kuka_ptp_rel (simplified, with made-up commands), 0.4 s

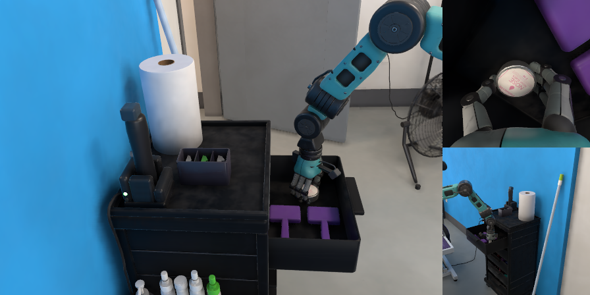R joints -19 71 83 0 27 -76, 536 179 686, 0 0 -100, -9 100 0, 54, tips 0 -35 121, 19 27 123, 0 34 123, -19 29 123. Camera -27 872 1380, 69 -50 -52, -62 -78 -7

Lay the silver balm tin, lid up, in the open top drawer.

GRIP(67.5)
SET_thumb({thumb_x 0.0, thumb_y -42.2, thumb_z 10.7})
SET_index({index_x 0.0, index_y 31.7, index_z 5.5})
SET_middle({middle_x 0.0, middle_y 27.1, middle_z 4.0})
SET_ring({ring_x 0.0, ring_y 31.8, ring_z 5.0})
